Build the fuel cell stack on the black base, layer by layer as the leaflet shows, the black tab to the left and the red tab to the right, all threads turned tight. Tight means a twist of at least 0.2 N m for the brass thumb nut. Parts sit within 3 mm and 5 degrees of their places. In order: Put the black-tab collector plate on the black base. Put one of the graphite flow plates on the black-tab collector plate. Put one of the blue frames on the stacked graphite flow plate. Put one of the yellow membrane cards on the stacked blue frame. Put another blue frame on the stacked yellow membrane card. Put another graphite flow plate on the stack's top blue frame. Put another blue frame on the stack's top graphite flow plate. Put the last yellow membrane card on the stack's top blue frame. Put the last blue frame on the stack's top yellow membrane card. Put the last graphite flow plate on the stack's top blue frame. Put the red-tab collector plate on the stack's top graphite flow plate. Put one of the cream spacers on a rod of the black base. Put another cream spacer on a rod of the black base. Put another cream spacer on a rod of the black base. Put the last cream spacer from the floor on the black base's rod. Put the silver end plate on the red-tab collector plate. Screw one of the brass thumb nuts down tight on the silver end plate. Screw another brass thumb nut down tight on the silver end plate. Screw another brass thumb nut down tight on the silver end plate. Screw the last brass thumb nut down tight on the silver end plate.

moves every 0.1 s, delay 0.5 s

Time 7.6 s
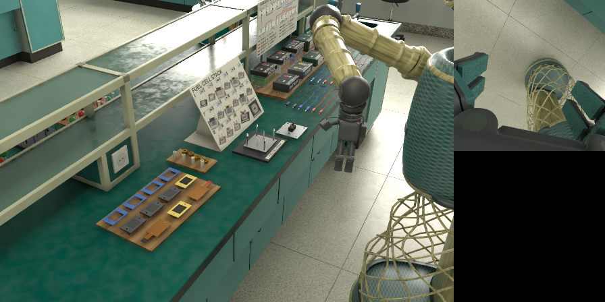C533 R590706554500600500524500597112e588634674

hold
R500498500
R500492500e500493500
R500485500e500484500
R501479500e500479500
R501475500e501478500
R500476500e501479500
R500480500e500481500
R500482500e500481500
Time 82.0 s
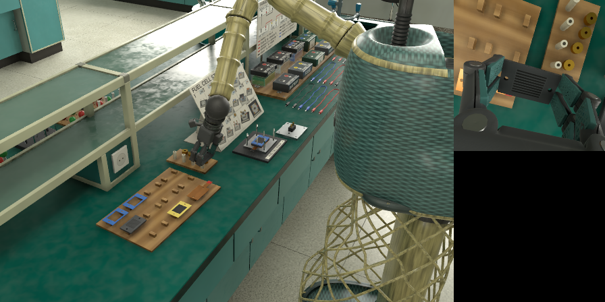C533 R479749633475596515552500585080e528606696

R538501539498499494500
R538500539498500495500
R538500540498500495500
R539500540497500494500
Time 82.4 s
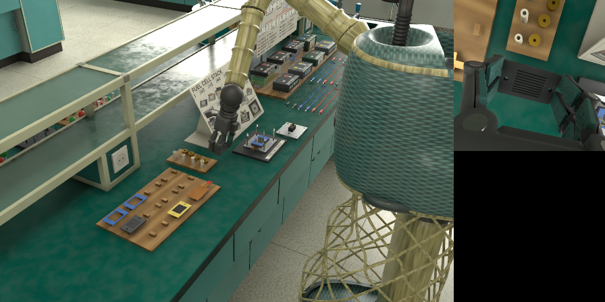C533 R496749650482598510551500586080e542603713

R539501539497500494500
R538502539498499494500e550505528
R535504537498499494500
R527509527
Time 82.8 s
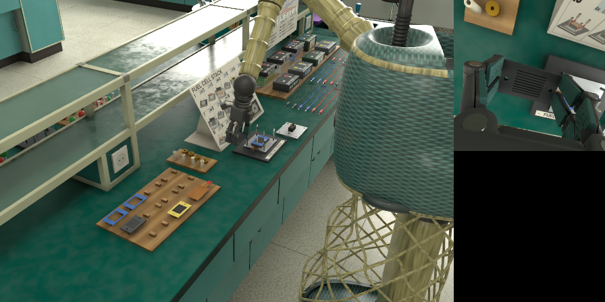C533 R512749667489599506550500587080e561603730

R516513516500500497500
R507509507
hold
R500499500
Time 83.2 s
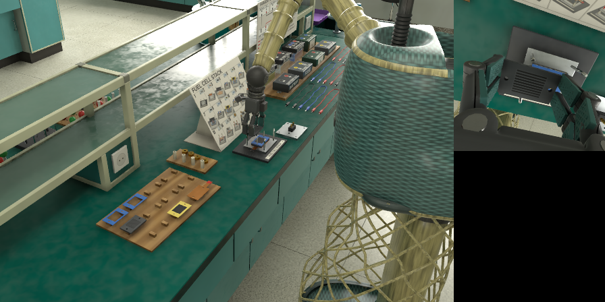C533 R529750685497600501549501587080e584604744

hold
R500500500
R499504500
R499508500
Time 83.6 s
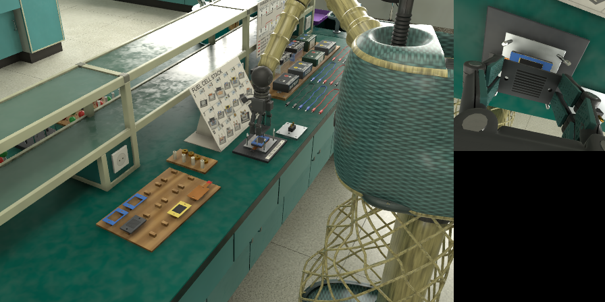C533 R535754691501600500549500587080e592607749

R500509500
R501509500
R500509499
R500509499
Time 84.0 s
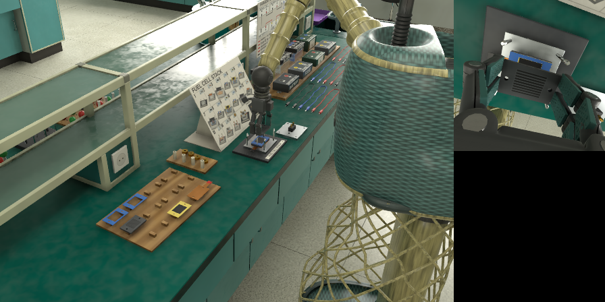C533 R535754691501600500549500587080e592607749

R500510499
R500512500
R501512500
R500511500e497510503
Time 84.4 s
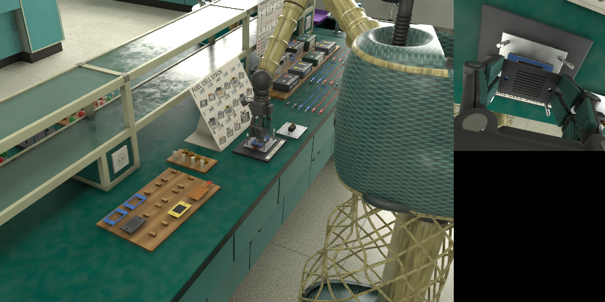C533 R535758691501600500549500587080e589609749

R500507500e499508503
R500502500500500501510e500503501
hold
R500500500500500500500
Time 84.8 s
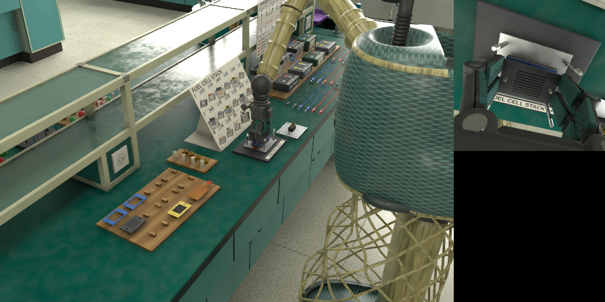C533 R535763691501600500549500587080e586612749

hold
hold
hold
R501486499
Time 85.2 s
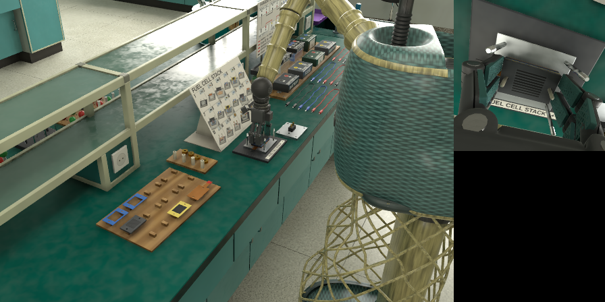C533 R535766691500600500549500587088e585615750

R500472498
R495462494500502500500e515477495
R488461488500505499497e507478492
R474474478500510499500
R463489469500514500496
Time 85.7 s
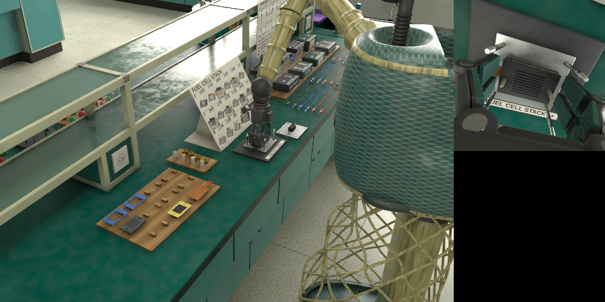C533 R535766691500600500549500587090e585615750

R458498465500515500500
R458500464500516500500
R458500463500517500500
R458499463500516501495
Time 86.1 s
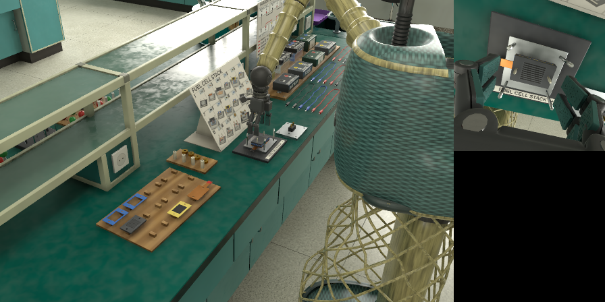C533 R533751689500600500552500585089e591606748

R458500464499516501500
R458500464499516501500
R458500464499516501500
R458500464499516501496
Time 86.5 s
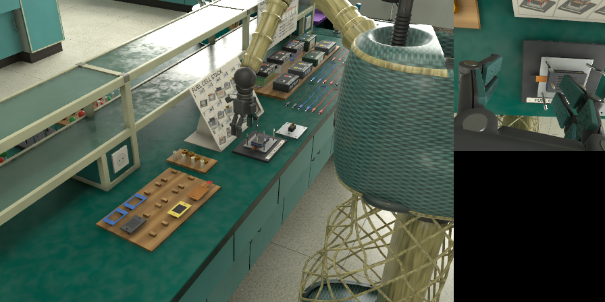C533 R515748675501600500570499571085e570603737

R458500464500517501500
R459500464500517501500
R459500464499516501497
R459500464499516501495
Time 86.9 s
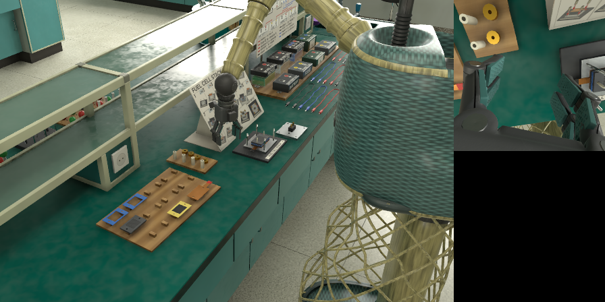C533 R497748659501600501586499552080e551603723

R459500464500516501500e472509463
R458500465500516501500e474509462
R459500464500516500500e476511463
R459500465500516501495e477513463
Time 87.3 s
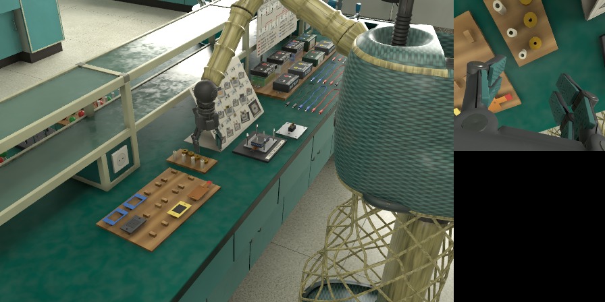C533 R479748643501600501596499528076e536606708

R459500465500516501500e479514463
R459500465499516501500e480515462
R459500465499516501500
R458501465500516501496
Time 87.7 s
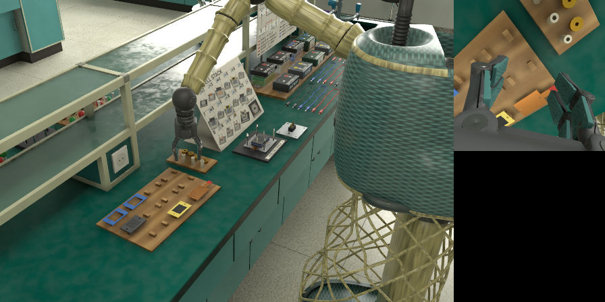C533 R460748628500600501600499504071e524611692

R459504466500516501500
R461509466500515501500
R465520470500513501500
R472530477500511501500
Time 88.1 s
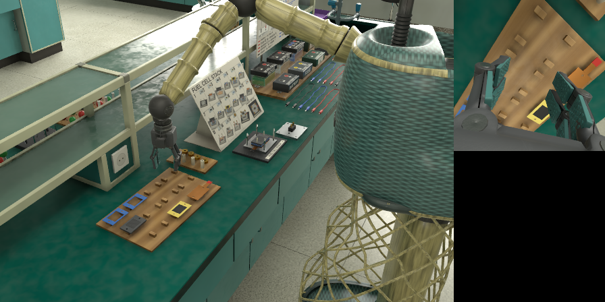C533 R442748612501600500598499479066e514617675

R484531488500507502500e492528477
R495526497500502502500
R501514501
R502505501
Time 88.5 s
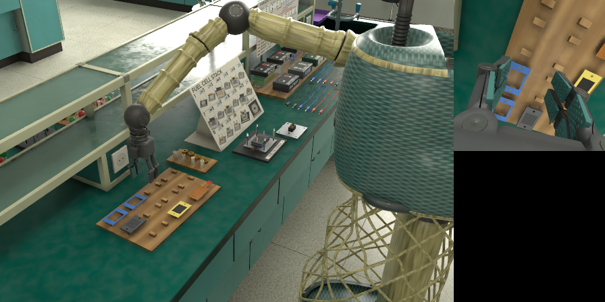C533 R424750597501600500590499456062e506629658

hold
R500500500
R500501500
R500507501
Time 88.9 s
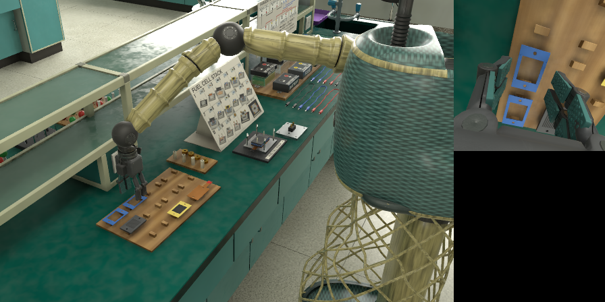C533 R416762590501600500584499446062e502642647

R500513501
R500514500
R500512499
R500507499
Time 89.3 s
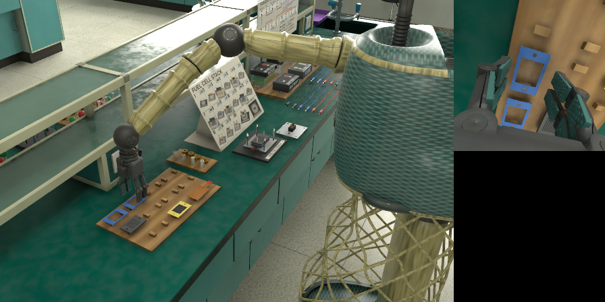C533 R417764590500600500585500447062e502642647

R500503500
hold
R500500500500500500483
hold
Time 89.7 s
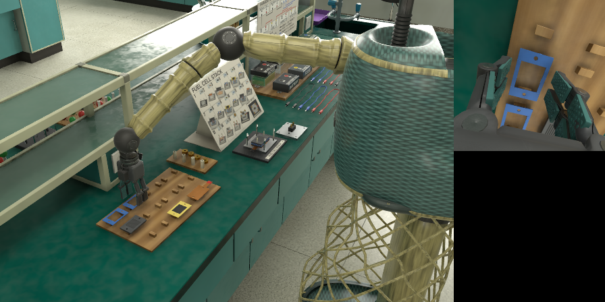C533 R416768591500600500585500447062e502646647

hold
hold
hold
hold
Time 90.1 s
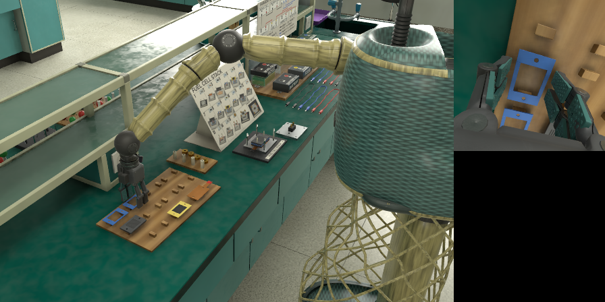C533 R416770591500600500585500447062e501648647

R501488500
R502474501
R506462505e505467509
R514459511
R524465520500499499500
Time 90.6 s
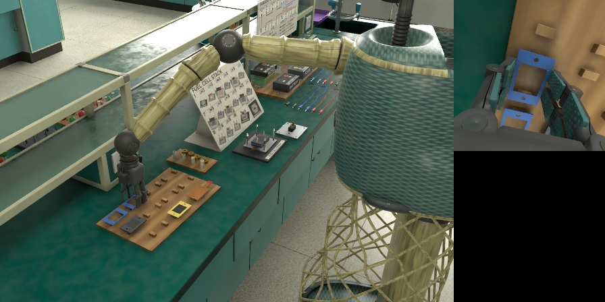C533 R416770590500600500585500447050e501648647

R533476528500499499500
R538487532
R539494533e516471532
R540498533e517474530
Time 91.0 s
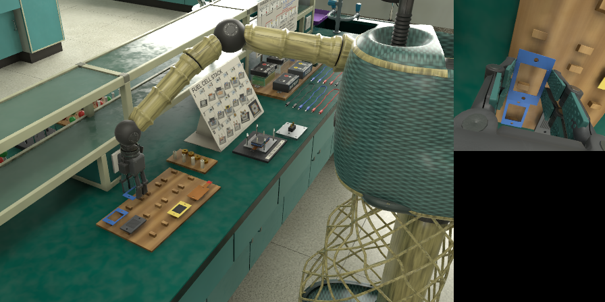C533 R418758592499600500585501447050e503639649

R540499533e517477530
R541500534500499499500e518479529
R541501534
R540501533
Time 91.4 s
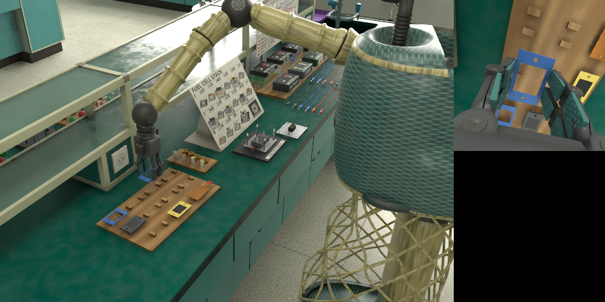C533 R433749604499600500585501447050e509622663

R539500533
R540501534501499499500
R540500533e521482523
R540500533e521483522
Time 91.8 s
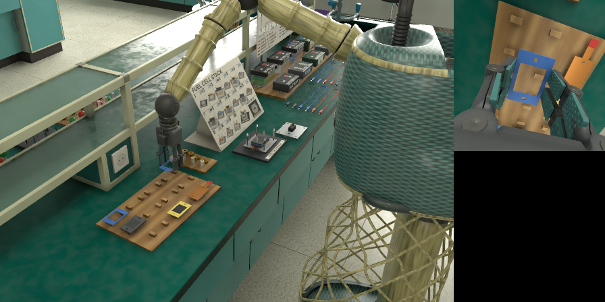C533 R450749619499600500586501448050e517610676

R540500533500500499500e522484523
R540500533e523486522
R540500533e524487522
R540500533501499499500e524488522
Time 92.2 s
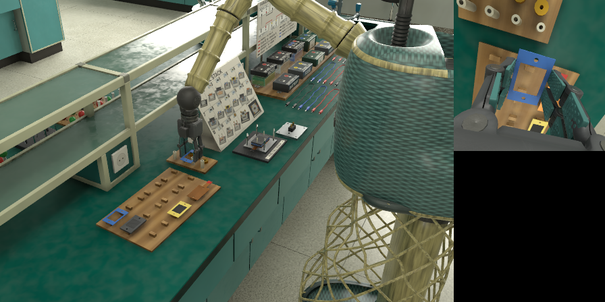C533 R468749634499600500586501449050e526602688

R539500533e524488521
R539500533e525489520
R540500533e527489520
R540500533500499499500e528490520
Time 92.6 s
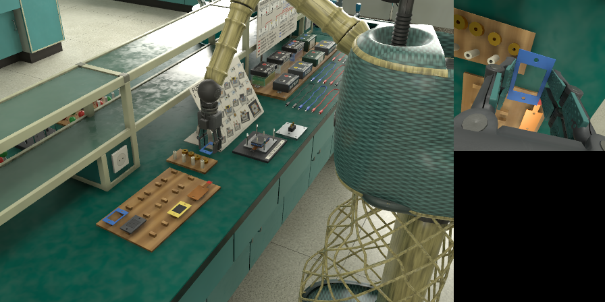C533 R486749649499600500586500449050e536595698

R539500533
R539500533
R539501533
R539502532
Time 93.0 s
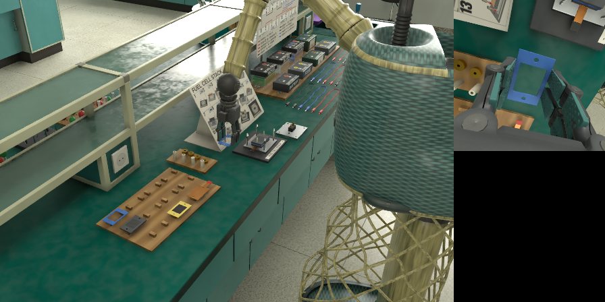C533 R503749664500600500587500450050e547589708

R536504530
R527508522501499500500
R515512513
R506509505501500499500
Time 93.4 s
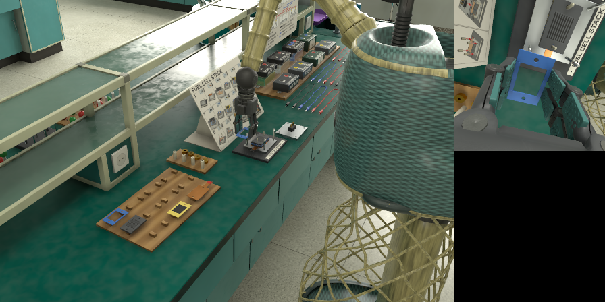C533 R521749679500600499587500451050e561585717

hold
hold
hold
R500504500
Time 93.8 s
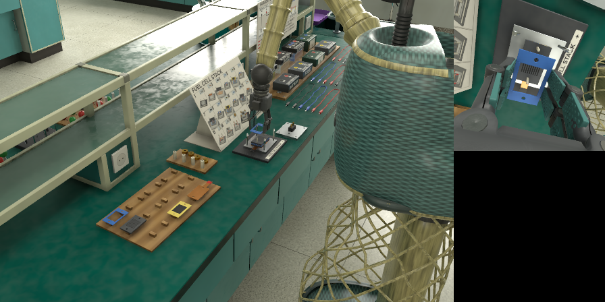C533 R535751690499600499587500451050e572585725

R500509500
R500510500
R501509500
R501509499
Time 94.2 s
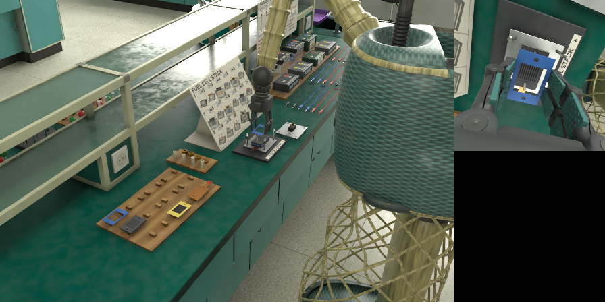C533 R536753691500600500587500451050e571586726

R500510499
R500513500
R500515500
R500510500
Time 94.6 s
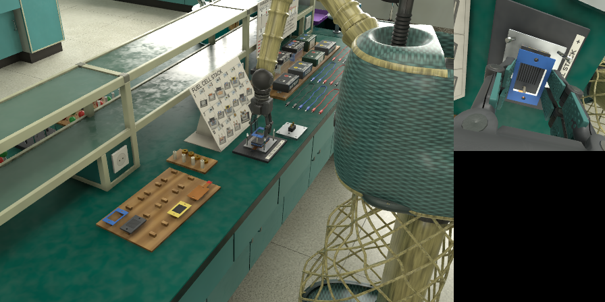C533 R536757691501600500587500451050e569588726

R500504500500500500510
hold
hold
R500499499
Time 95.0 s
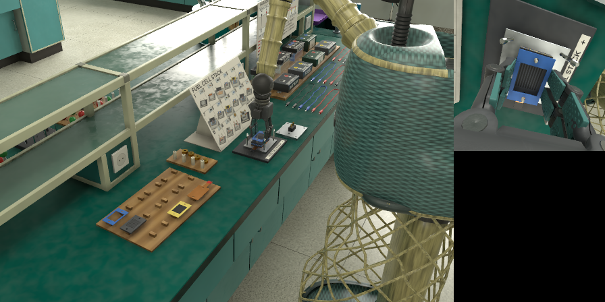C533 R536762691500600500587500451050e567593728

hold
hold
R500486499
R499472498
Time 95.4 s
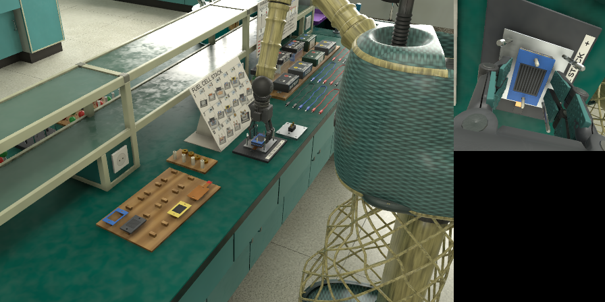C533 R536764691500600500587500451060e565596729

R494465489
R487467479
R478479468500501500500
R470492459
R468500455
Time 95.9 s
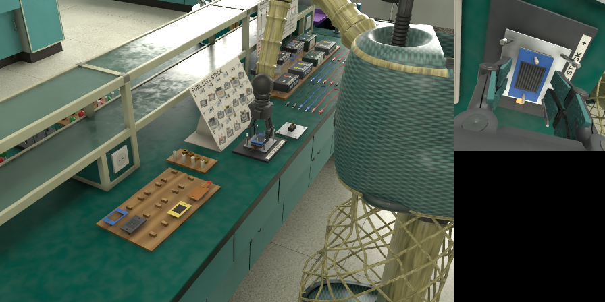C533 R536760691500600500587500451060e566593728

R468500454e463504469
R469499454500501500500
R469499454
R468500455
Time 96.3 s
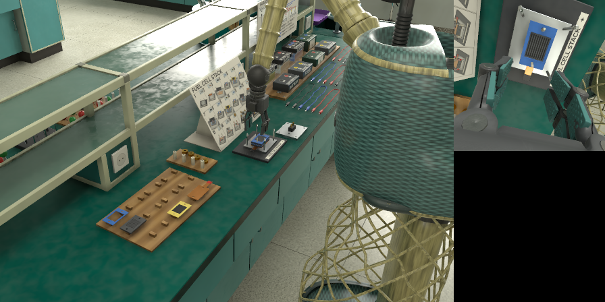C533 R529748680500600500587500451060e567582720

R468501455
R468500455499501501500e474509472
R468499455e475509471
R468499455e477510472
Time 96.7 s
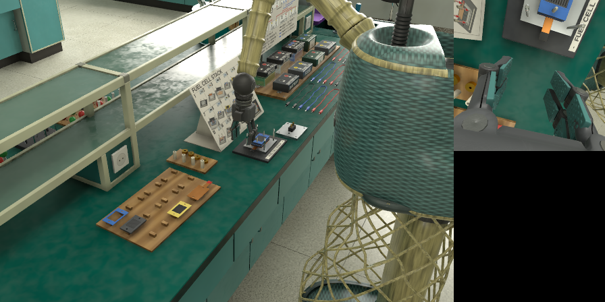C533 R515748660501600501586500450060e551584706

R469500455e477512472
R469500455e479513473
R469500455499501501500e480514474
R469500455e480515472
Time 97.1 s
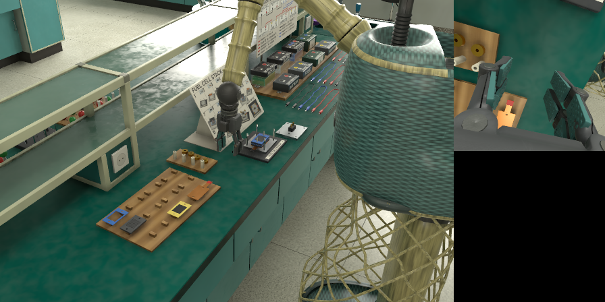C533 R500748640501600501586500449060e538588693

R468500455e481515471
R468500455e482516470
R469500456500501500500e483517470
R469503456e482520469
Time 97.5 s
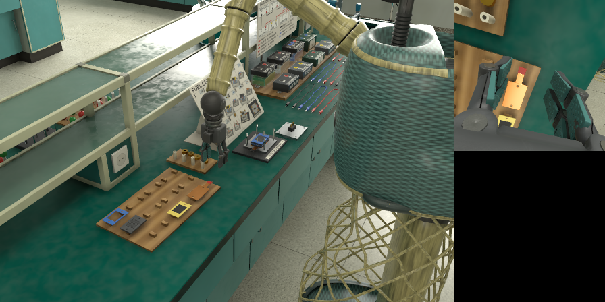C533 R487748620500600501586500449060e528593680

R470508457e482523468
R473519462
R479530470
R488532483
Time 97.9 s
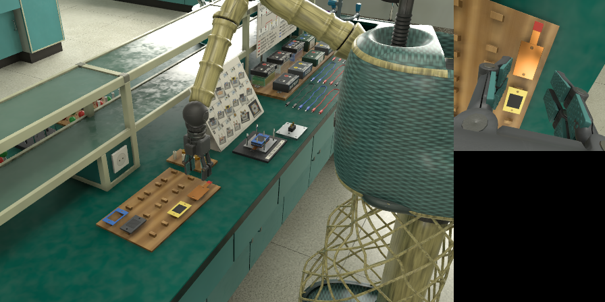C533 R472748600500600500585500448060e519600668

R496527495
R500515501
R501504502
R501500501500501501500
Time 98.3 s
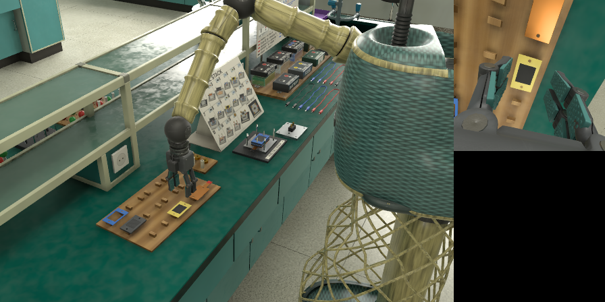C533 R460754582501600501585499447060e511611654

hold
hold
hold
hold
